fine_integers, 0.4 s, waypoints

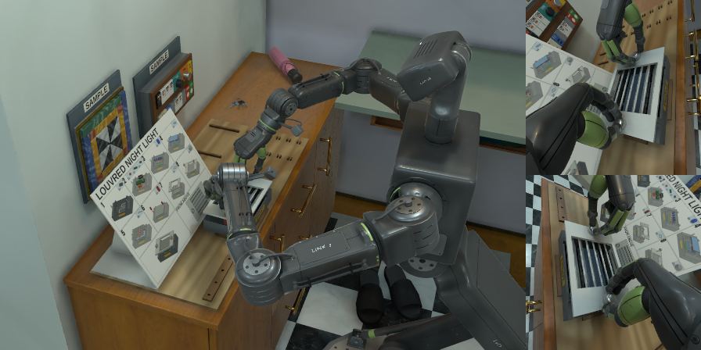R 494 -138 94, 3 4 -100, 66 75 5, 20, tips 14 28 124, 23 61 124, 7 65 125, -10 43 56, -22 42 51. L 505 25 100, 3 -4 -100, -56 82 -5, 6, tips 14 -38 122, 24 -58 124, 6 -61 124, -11 -43 56, -22 -42 51. Base. Camera 60 1225 1181, 22 -76 -61, -96 -29 2
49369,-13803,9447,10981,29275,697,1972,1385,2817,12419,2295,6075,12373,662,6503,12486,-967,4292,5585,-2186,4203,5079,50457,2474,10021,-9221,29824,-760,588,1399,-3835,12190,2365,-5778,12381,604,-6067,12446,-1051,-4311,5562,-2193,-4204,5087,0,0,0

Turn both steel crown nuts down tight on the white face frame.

49500,-13970,9517,4731,31000,602,2974,1473,2371,12423,2401,6892,12506,675,6951,12501,-966,4130,6152,-2135,3936,5664,50385,2384,9537,-9200,29875,-700,27,1697,-5183,11690,2266,-5275,12181,601,-5367,12046,-1075,-4348,5538,-2146,-4199,5083,13,-2,-1
